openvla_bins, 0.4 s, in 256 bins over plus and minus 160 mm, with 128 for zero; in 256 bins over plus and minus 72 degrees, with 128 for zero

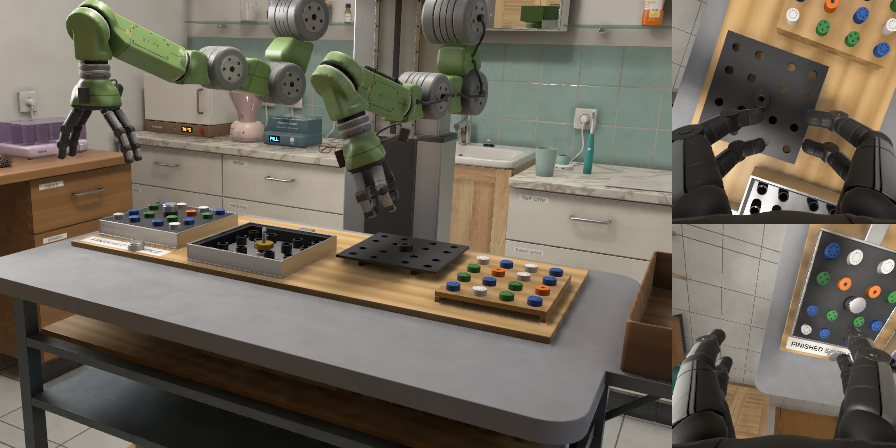R -479 -143 1427, -2 97 24, 97 8 -21, 126, tips 18 -74 147, 18 74 147, -18 74 147, -18 -74 147. L 88 -19 1265, 34 93 16, -17 23 -96, 40, tips 18 28 130, 18 -28 131, -18 -28 131, -18 28 131. Base. Camera 390, 3 -97 -24

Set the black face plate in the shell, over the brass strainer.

128 128 128 128 128 128 255 128 128 128 128 128 128 128 128 128 128 128 128 168 140 147 127 150 133 81 128 128 128 128 128 128 128 128 128 128 128 128 128 128 128
